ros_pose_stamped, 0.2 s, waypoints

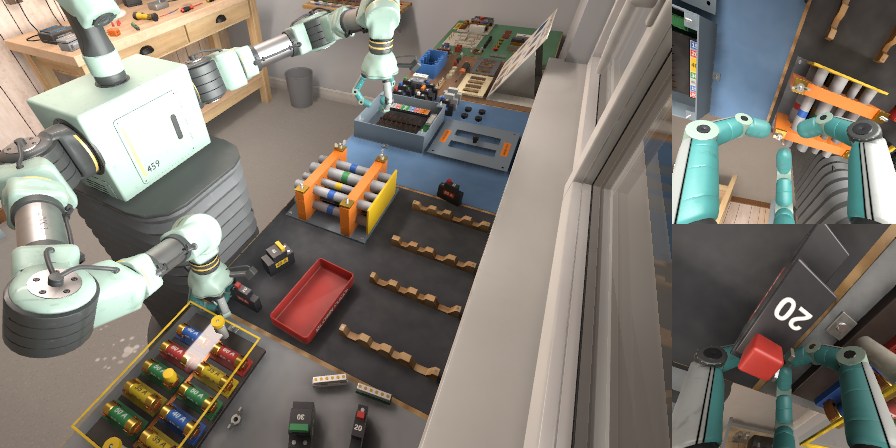R 322 -163 752, 0 -10 -100, 10 -99 10, 13, tips 0 -18 132, 12 7 132, -11 6 133. L 445 446 1010, 0 0 -100, 77 -64 0, 33, tips 0 24 133, 21 -12 133, -21 -12 133. Base. Camera 814 -429 1492, -36 61 -70, 88 48 -4
right_pose: {position: {x: 0.3216, y: -0.1635, z: 0.7520}, orientation: {x: 0.997, y: 0.051, z: -0.003, w: 0.049}}
right_gripper: {position: 0.0135}
right_thumb: {thumb_x: 0.0000, thumb_y: -0.0175, thumb_z: 0.1323}
right_index: {index_x: 0.0119, index_y: 0.0066, index_z: 0.1321}
right_middle: {middle_x: -0.0114, middle_y: 0.0065, middle_z: 0.1328}
left_pose: {position: {x: 0.4449, y: 0.4461, z: 1.0105}, orientation: {x: 0.905, y: 0.426, z: 0.000, w: 0.001}}
left_gripper: {position: 0.0330}
left_thumb: {thumb_x: 0.0000, thumb_y: 0.0244, thumb_z: 0.1325}
left_index: {index_x: 0.0212, index_y: -0.0124, index_z: 0.1328}
left_middle: {middle_x: -0.0213, middle_y: -0.0124, middle_z: 0.1329}
base: {forward: 0.0000, left: 0.0000, turn_left: 0.000}

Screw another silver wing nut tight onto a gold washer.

right_pose: {position: {x: 0.3218, y: -0.1620, z: 0.7679}, orientation: {x: 0.997, y: 0.051, z: -0.003, w: 0.049}}
right_gripper: {position: 0.0000}
right_thumb: {thumb_x: 0.0000, thumb_y: -0.0125, thumb_z: 0.1295}
right_index: {index_x: 0.0064, index_y: 0.0037, index_z: 0.1280}
right_middle: {middle_x: -0.0049, middle_y: 0.0026, middle_z: 0.1278}
left_pose: {position: {x: 0.4448, y: 0.4463, z: 1.0104}, orientation: {x: 0.906, y: 0.423, z: 0.000, w: 0.002}}
left_gripper: {position: 0.0337}
left_thumb: {thumb_x: 0.0000, thumb_y: 0.0245, thumb_z: 0.1326}
left_index: {index_x: 0.0210, index_y: -0.0124, index_z: 0.1329}
left_middle: {middle_x: -0.0213, middle_y: -0.0125, middle_z: 0.1328}
base: {forward: 0.0002, left: 0.0000, turn_left: 0.000}
